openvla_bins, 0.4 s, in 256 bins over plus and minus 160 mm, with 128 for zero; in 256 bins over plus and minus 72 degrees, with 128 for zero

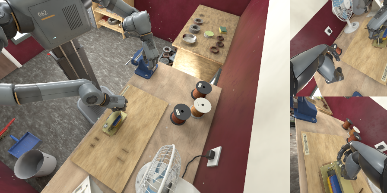R -143 59 756, -5 50 86, 97 -17 16, 0, tips 0 35 106, 25 56 108, 6 44 72, -13 41 64. L 17 -173 753, -5 51 86, -52 -75 41, 9, tips 17 -28 108, 26 -65 109, 6 -43 74, -13 -40 67. Camera 790, 5 -51 -86

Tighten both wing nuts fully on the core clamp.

128 129 127 127 130 130 0 128 128 128 128 128 128 128 128 128 128 128 128 128 129 127 128 128 128 25 128 128 128 128 128 128 128 128 128 128 128 128
